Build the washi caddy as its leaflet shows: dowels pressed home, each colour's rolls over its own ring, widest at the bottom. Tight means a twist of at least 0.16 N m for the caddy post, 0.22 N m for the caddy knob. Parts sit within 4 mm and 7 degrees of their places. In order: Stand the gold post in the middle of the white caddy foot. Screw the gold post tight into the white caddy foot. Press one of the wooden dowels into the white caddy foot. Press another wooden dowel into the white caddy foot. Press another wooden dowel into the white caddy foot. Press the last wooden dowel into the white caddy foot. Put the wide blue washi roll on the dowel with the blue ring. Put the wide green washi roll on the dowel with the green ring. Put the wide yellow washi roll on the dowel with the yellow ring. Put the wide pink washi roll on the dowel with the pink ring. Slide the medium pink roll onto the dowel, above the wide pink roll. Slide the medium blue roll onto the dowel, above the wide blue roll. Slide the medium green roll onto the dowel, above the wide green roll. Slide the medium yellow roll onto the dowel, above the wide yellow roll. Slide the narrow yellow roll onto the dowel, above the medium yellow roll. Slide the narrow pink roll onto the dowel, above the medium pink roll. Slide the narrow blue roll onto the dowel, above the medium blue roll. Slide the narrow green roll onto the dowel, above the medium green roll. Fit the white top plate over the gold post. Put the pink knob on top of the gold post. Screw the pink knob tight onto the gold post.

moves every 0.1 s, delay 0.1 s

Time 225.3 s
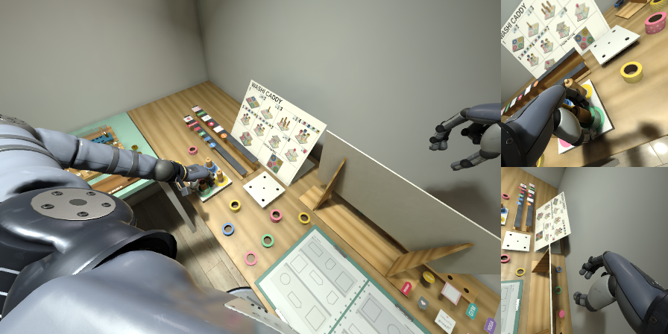C552 R600572313500600500491500600035t515522624i524572625m507571625r490540566l478539560e636547220 L456671355500600500427500432047t515484625i524423626m506423625r490457556l478458550e391564312 E530552

Lr500502507l501502506
Lr500500504l501501502
Lr500500504l501502503
Lr500500502l501501503
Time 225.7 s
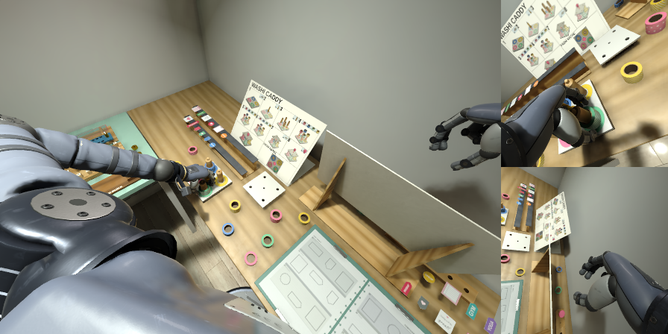C552 R600572313501600500491500600035t515522624i524572625m507571625r490540566l478539560e636547220 L456671355500600500427500432053t515487625i524419626m506419625r490459563l479461556e391563312 E530552

Lr500500502
Lr500500502l500500502
Lr500501501
L500498500r500501501l500499501
L500488500r500501501
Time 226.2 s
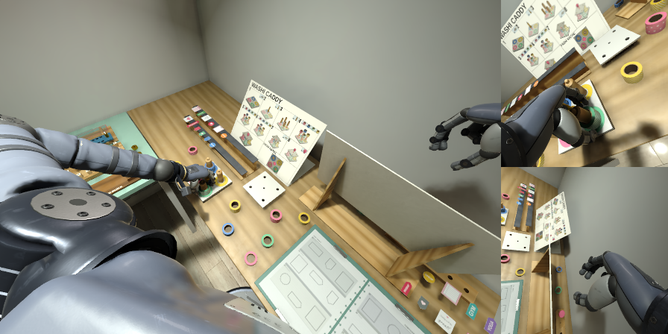C552 R600572313501600500491500600035t515522624i524572625m507571625r490540566l478539560e636547219 L456670355500600500427500432053t515487625i524419626m506419625r490459565l479461559e391563312 E530552

L500476500
L500465499
L502460498
L510470493500502500500
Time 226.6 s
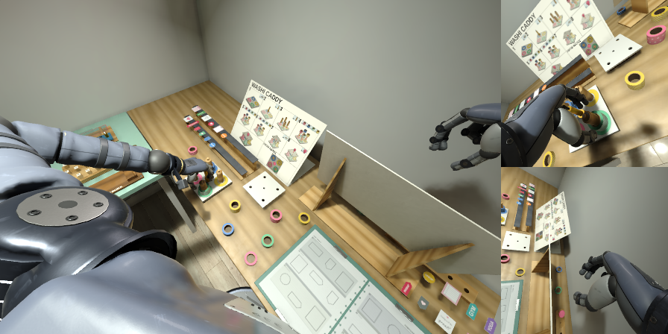C552 R600573313500600500491500600035t515522624i524572625m507571625r490540566l478539560e636547219 L456659356500600500427500432053t515487625i524419626m506419625r490460566l479461560e389558309 E530552

L520484488500505500500
L533498483500510500500
L543508478500514500500
L547512475500516500500e519517525
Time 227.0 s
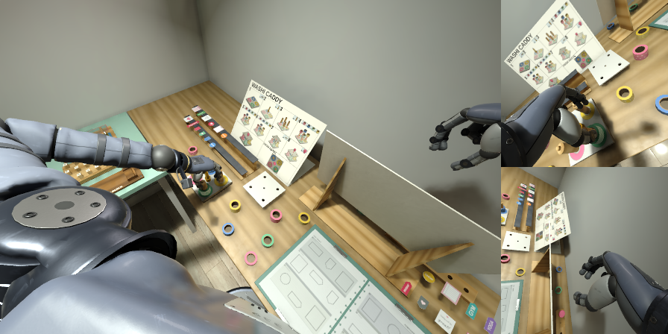C552 R600572313501600500491500600035t515522624i524572625m507571625r490540566l478539560e636547220 L467654350500600500420500440053t515487625i524419626m506419625r490460566l479461560e388556308 E530552

L546512475500516500500
L537509481500513500500
L525507485499509500500
L512503492500505500500
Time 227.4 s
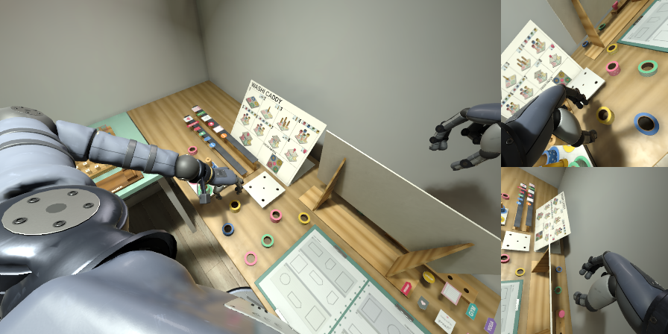C552 R600573313501600500491500600035t515522624i524572625m507571625r490540566l478539560e636547219 L484658340500600500409500459053t515487625i524419626m506419625r490460566l479461560e396564318 E530552

hold
L500500500
hold
hold
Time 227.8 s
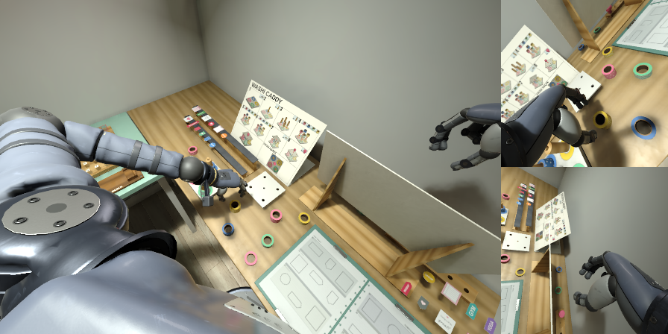C552 R600572313501600500491500600035t515522624i524572625m507571625r490540566l478539560e636547220 L486659339500600500408500461053t515487625i524419626m506419625r490460566l479461560e399565320 E530552

hold
L503509499
L505519498
L504526499
L501530500
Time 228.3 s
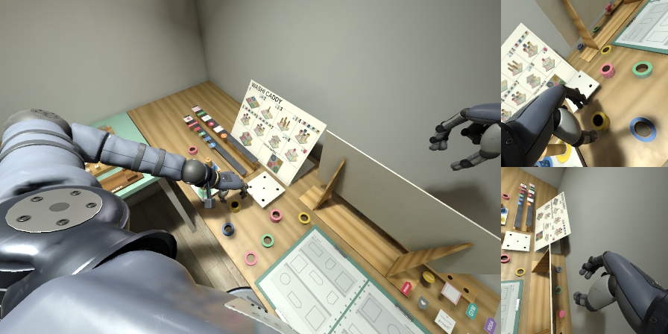C552 R600572313501600500491500600035t515522624i524572625m507571625r490540566l478539560e636547220 L488664338500600500408500461053t515487625i524419626m506419625r490460566l479461560e402570322 E530552

L500529500t500495500i500502500m500502500r500500499
L500523500t500498500r499500500
L500513499t500496500i500503500m500502500r500500499
Lt500500499i500501500r500500501
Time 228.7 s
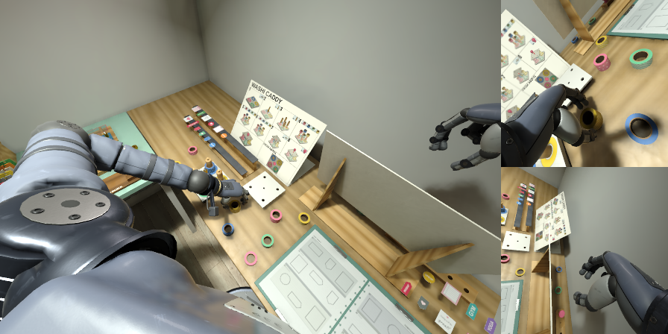C552 R600573313500600500491500600035t515522624i524572625m507571625r490540566l478539560e636547219 L488675338500600500408500461049t515484625i524421626m506421625r490460566l479461559e404576322 E530552

L500500500
Lt500501500
Lt500497500i500505500m500504500
Lt500495501m500505500
Li500506500m500505500
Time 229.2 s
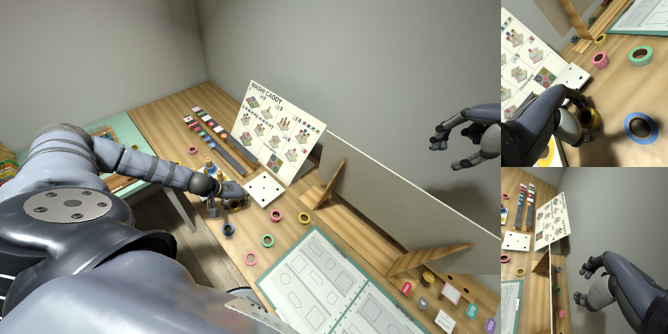C552 R600573313500600500491500600035t515522624i524572625m507571625r490540566l478539560e636547219 L488676338500600500408500461045t515483624i524424626m506423625r490460567l479461560e404576322 E530552

Lt500496500i500506500m500505500
Lt500501500i500501500m500505500
Lt500499500i500502500m500501500
Lt501493499i499503499m500501499r500500499
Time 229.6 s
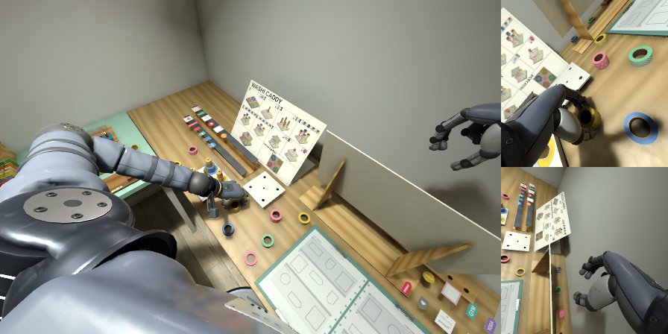C552 R600573313500600500491500600035t515522624i524572625m507571625r490540566l478539560e636547220 L488676338500600500408500461039t515482625i524428626m506428626r490460567l479461560e404576322 E530552

Lt501487498i499505499m500502499r500500497l500500497
Lt501489498
Li499506499m500504499r500500497
L500498500r500500497l501499498
L500490500r500500497l501499498
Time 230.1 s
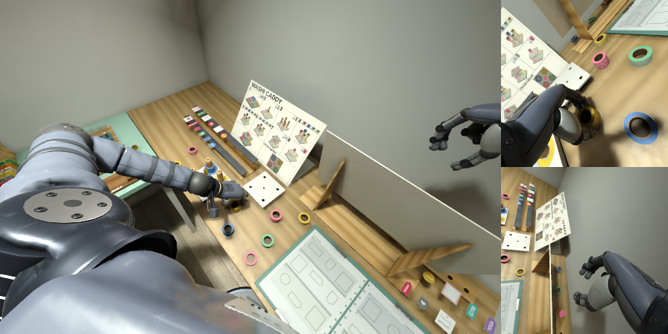C552 R600573313501600500491500600035t515522624i524572625m507571625r490540566l478539560e636547219 L488676338500600500408500461038t515480624i524427626m506428625r490460564l479460557e404576322 E530552

L499479501500500499500t501490499r500500497l501499498
L496467507r500500497l500500498
L492460514l500500498
L488459522t500489498r500499497l500500498
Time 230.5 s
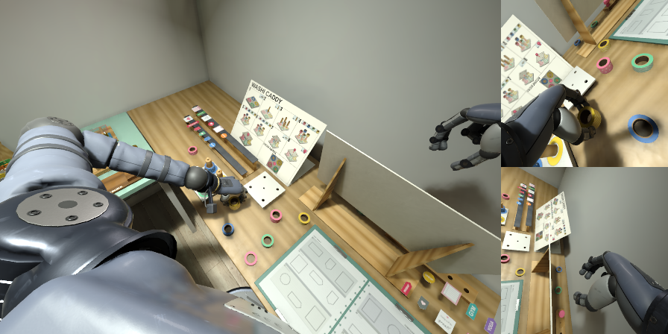C552 R600573313500600500491500600035t515522624i524572625m507571625r490540566l478539560e636547219 L487665341500600500408501461038t515480625i524427626m506428625r490460560l479460554e400567321 E530552

L485462528t501488498i500507499m500505499l500499498
L483470531
L481478533r499499499l500499499
L480487535m500505498l500499499
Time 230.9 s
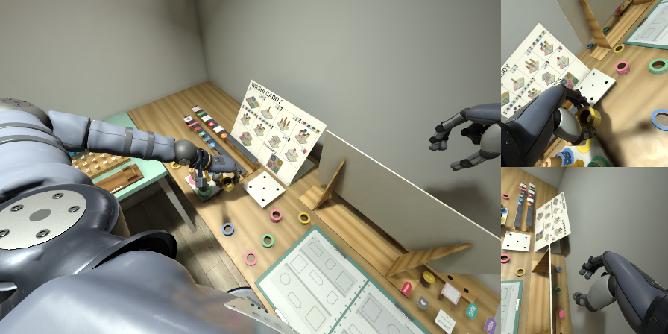C552 R600573313500600500491500600035t515522624i524572625m507571625r490540566l478539560e636547220 L481651351501600501408501461037t515480625i524428626m506428625r490459557l479459552e396559319 E530552

L480493535r500499499
L484497529
L489500521e504499505
L494500511r500499499e503497504
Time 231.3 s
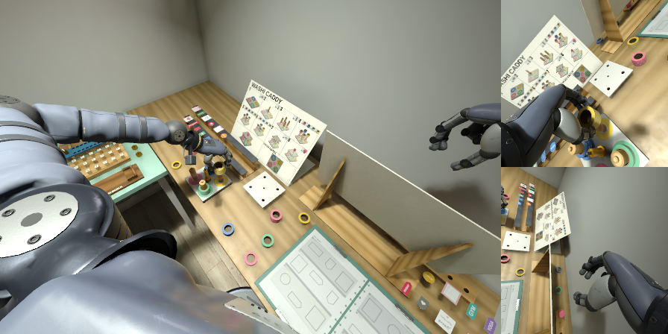C552 R600573313501600500491500600035t515522624i524572625m507571625r490540566l478539560e636547219 L472647367501600500408501461037t515480625i525428626m506428625r490458556l478458551e396557318 E530552

hold
L500500499
hold
hold
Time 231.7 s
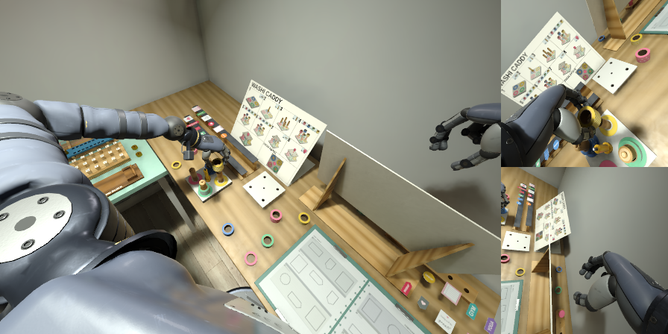C552 R600572313500600500491500600035t515522624i524572625m507571625r490540566l478539560e636547219 L471647368501600500408501461037t515480625i525428626m506428625r490458556l478458551e396557319 E530552

hold
L500511500
L499522500
L499528501
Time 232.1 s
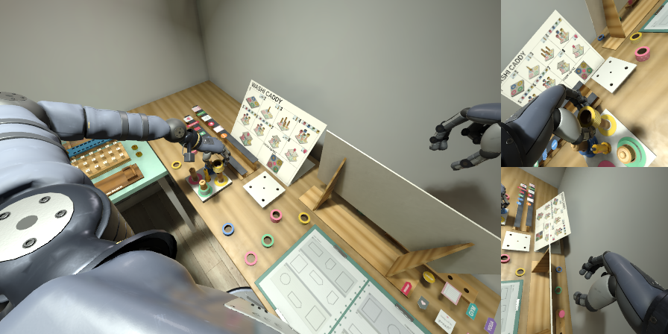C552 R600572313501600500491500600035t515522624i524572625m507571625r490540566l478539560e636547220 L471651368500600500408500461037t515480625i525428626m506428625r490457556l478458551e397557319 E530552

L500529501
L500530500
L500529499
L500525499
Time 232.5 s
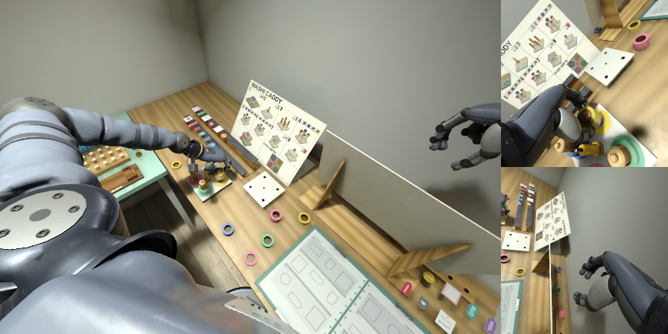C552 R600572313501600500491500600035t515522624i524572625m507571625r490540566l478539560e636547219 L471664369500600500408500461037t515480625i525428626m506428625r490457556l478458551e401562323 E530552

L500520500t501491498i499506499m500504499
L499512500t500497500i500502500m500501500
Lt500501500i500499500m500499500
Lt500502500i500498500m500498500
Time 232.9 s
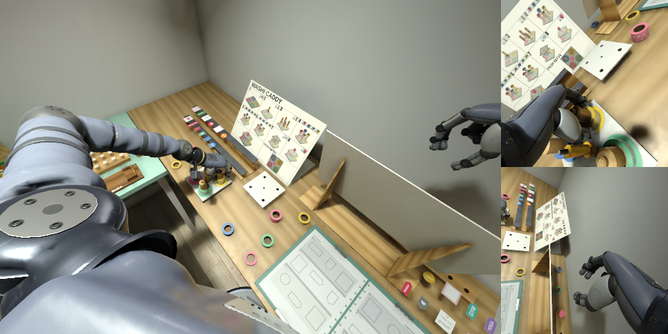C552 R600572313501600500491500600035t515522624i524572625m507571625r490540566l478539560e636547219 L471671368500600500408500461038t515481625i525427626m506428625r490457556l478458551e404568324 E530552

Lt500503500i500496500m500497500
L500500500t500504500i500495500m500496500
Lt500506500i500493500m500493500r500500503l501502503
Lt500504500i499495500m500495500r500501503l500501503
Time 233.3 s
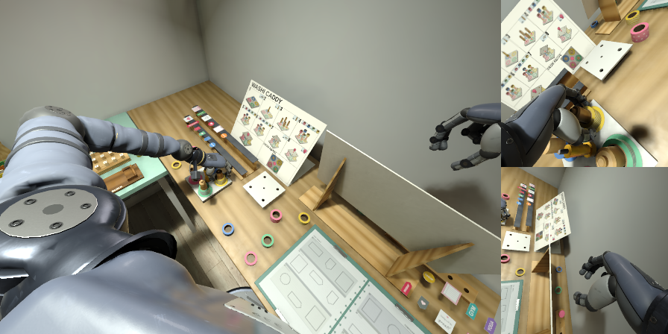C552 R600572313500600500491500600035t515522624i524572625m507571625r490540566l478539560e636547220 L471671369500600500408500461046t514484625i525423626m506424625r490457556l478458551e404568325 E530552

Lr500502507l500501504
Lm500499500r500501504l500501502
Ll501503504
Lr500500502l501502503
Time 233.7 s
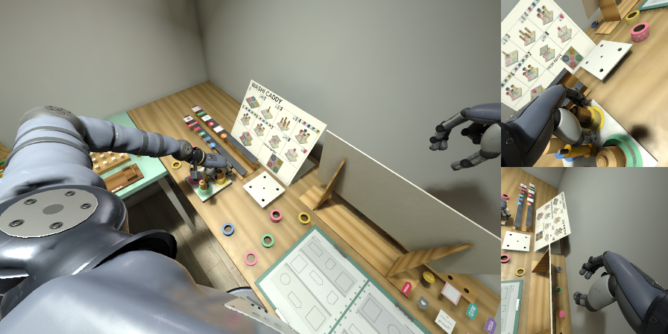C552 R600572313501600500491500600035t515522624i524572625m507571625r490540566l478539560e636547220 L471671369500600500408500461053t514487625i524419626m507420625r490459562l478460555e404568325 E530552

Ll501501503
Lr500500502
Lr500500502
L500497500l500500501
L500487500r500500502
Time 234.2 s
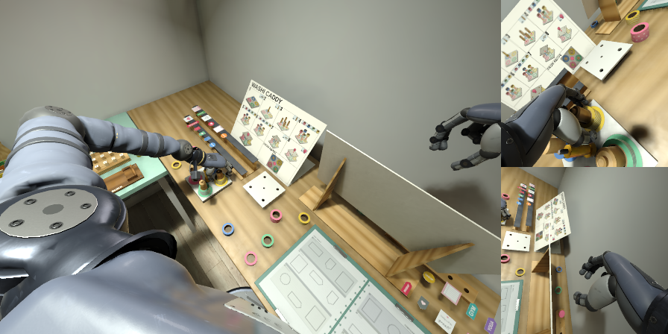C552 R600572313501600500491500600035t515522624i524572625m507571625r490540566l478539560e636547219 L471671368500600500408500461054t514488625i524419626m507419625r490459564l479461558e404568325 E530552

L500474500
L501463499
L503459497e488479492
L513469490499498501500
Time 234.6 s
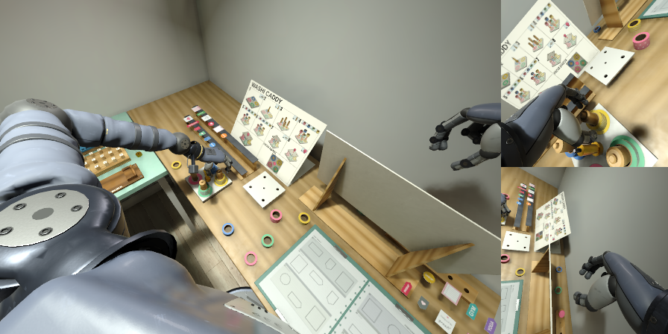C552 R600572313500600500491500600035t515522624i524572625m507571625r490540566l478539560e636546219 L471658368500600500408501461054t514488625i524419626m507419625r490459566l479461559e399560322 E530552

L523483483499497501500
L530496478500497500500r500501500
L533502477500496500500e507509506
L535504475499495500500e509518506
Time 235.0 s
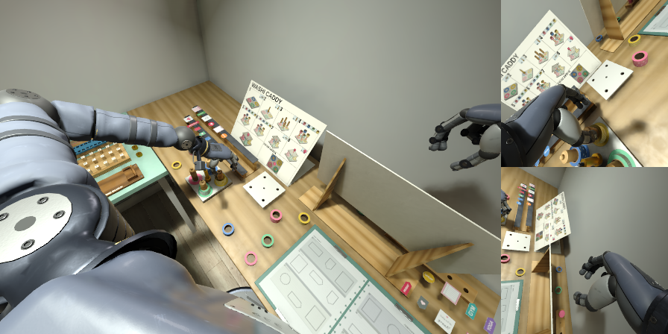C552 R600573313501600500491500600035t515522624i524572625m507571625r490540566l478539560e636547220 L479652362500600500409500458054t514488625i524419626m507419625r490459566l479461559e400558323 E530552

L540506470500494500500
L547507465501493500500
L551507463500492499500
L552507464500492499500
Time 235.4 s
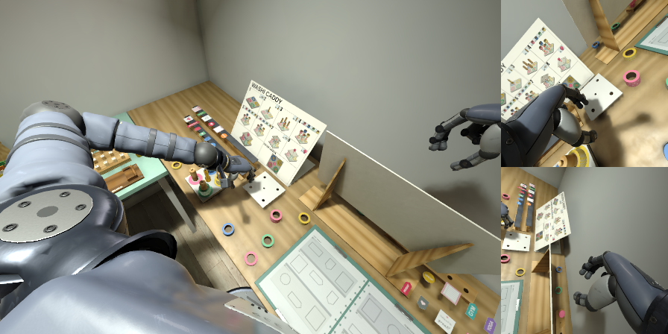C552 R600573313501600500491500600035t515522624i524572625m507571625r490540566l478539560e636547220 L497655349499600500413499451054t514488625i524419626m507419625r491460566l479461559e407568327 E530552

L551507464500493500500e542533515
L547506465500493500500e545531513
L537505473501494500500
L525504481501496500500
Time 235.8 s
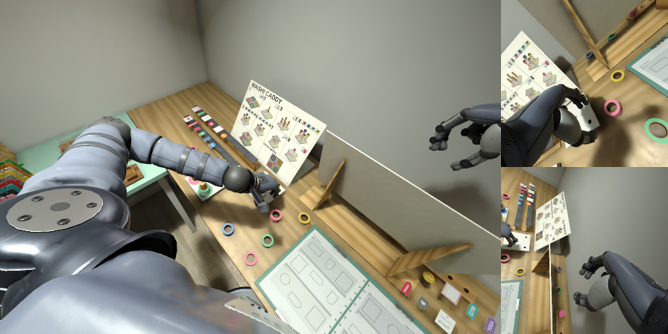C552 R600572313500600500491500600035t515522624i524572625m507571625r490540566l478539560e636547219 L521658332500600499420500440054t514488625i524419626m507419625r491460566l479461559e428584333 E530552

L512502490
hold
hold
hold
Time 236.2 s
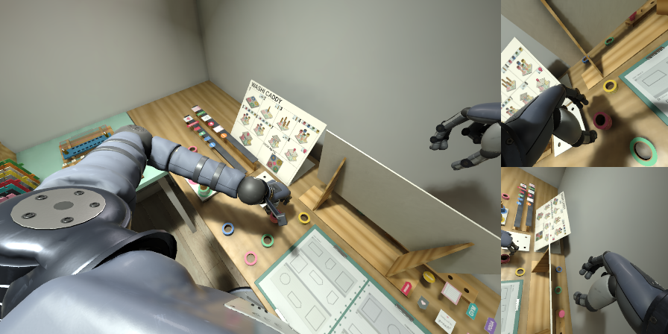C552 R600572313500600500491500600035t515522624i524572625m507571625r490540566l478539560e636546220 L526658328500600500422500438054t514488625i524419626m507419625r491460566l479461559e431587334 E530552

L503510500
L505520500
L504527499
L501530500t501497499i500503499m500502500
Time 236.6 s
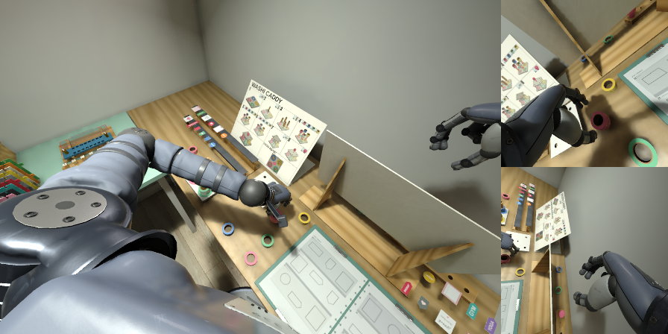C552 R600572313501600500491500600035t515522624i524572625m507571625r490540566l478539560e636547220 L527663328500600500421500438054t514488625i524419626m507419625r491460566l479461559e433590333 E530552

L500529500t501496500i500502500r500500499e505511495
L499523500t500498500i500502500r499500500
L500513500t500497500i500502500m500502500
Lt500501500i500501500m500501500
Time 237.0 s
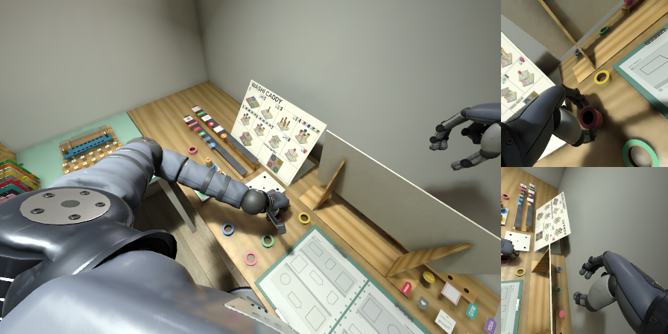C552 R600572313501600500491500600035t515522624i524572625m507571625r490540566l478539560e636547219 L528675328500600500421500438049t515484624i524421626m506421625r490460566l479461559e435595331 E530552

hold
L499499500t500501500
Lt500496500i500505500m500504500
Lt500495500m500505500
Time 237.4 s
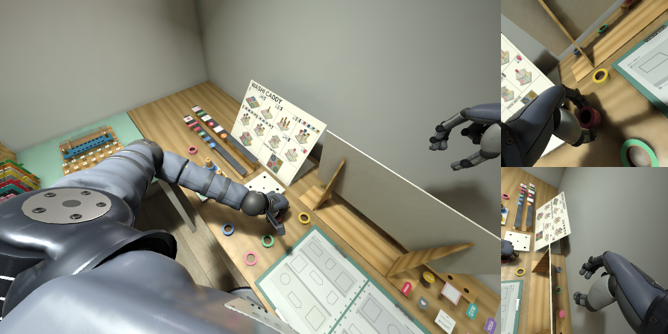C552 R600572313500600500491500600035t515522624i524572625m507571625r490540566l478539560e636547220 L527676328500600500421500438048t515485624i524422626m506422625r490460566l479461559e435596330 E530552

Lt500495500i500506500m500505500
Lt500496500i500506500m500505500
Lt500500499i500501500m500501500
Lt500495499i500502499m500501499r500499499
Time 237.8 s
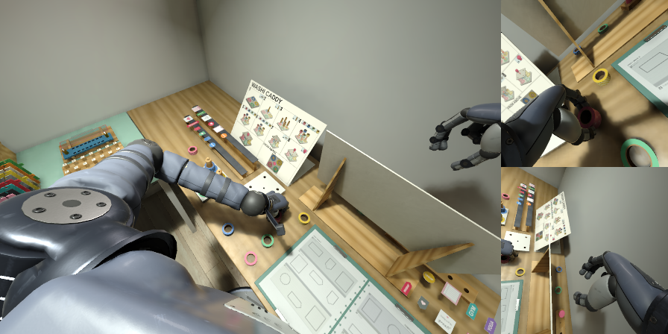C552 R600572313500600500491500600035t515522624i524572625m507571625r490540566l478539560e636547220 L527676328500600500421500438039t515482625i524428626m506427625r490460566l479461559e435595330 E530552

Lt501490498i499503499m500503499r500500497l500499498
Lt501487499i499505499m500505499l501500497
Lt501489498r500500497l501500497
Lt501489499i500507499m500506499r500500497l501499497
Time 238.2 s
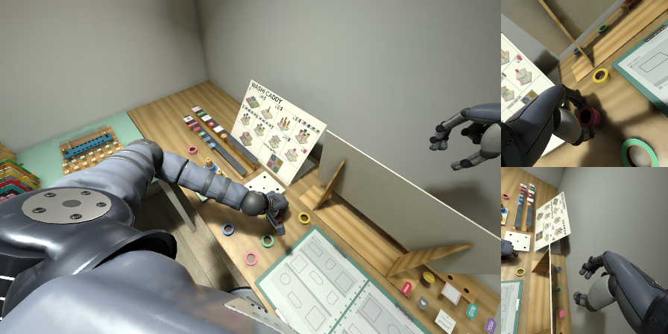C552 R600572313500600500491500600035t515522624i524572625m507571625r490540566l478539560e636547219 L527676328500600500421500438038t515480624i524427625m506427625r490460563l479461557e435595330 E530552

L500498500r500500497l501499497
L500488500t500489498r500500497
L498476501i499506499r500499497l500500498
L490467505
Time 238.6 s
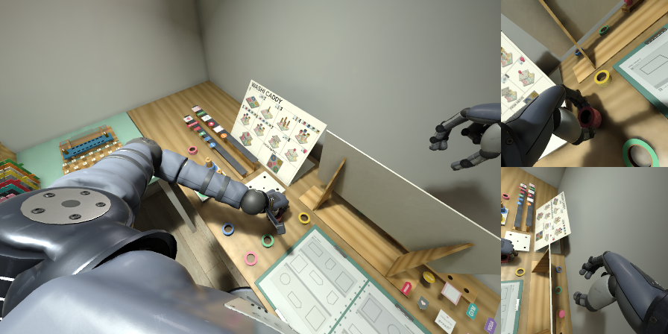C552 R600572313500600500491500600035t515522624i524572625m507571625r490540566l478539560e636547219 L527671328500600500421500438037t515480624i524428625m507427625r490460560l479460554e434593331 E530552

L479464511t501488498r500499497l500500498e475471506
L468463516
L461463519
L457463521499500500500r500499499l500499499
